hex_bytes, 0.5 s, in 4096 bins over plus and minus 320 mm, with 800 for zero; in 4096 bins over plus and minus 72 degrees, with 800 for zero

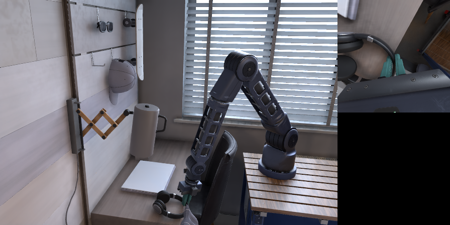R 95 847 1152, -18 98 4, 86 14 49, 11. Camera 1612, 0 31 95, 100 -1 0

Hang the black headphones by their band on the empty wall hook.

89C79E5877F481C9F4FFF
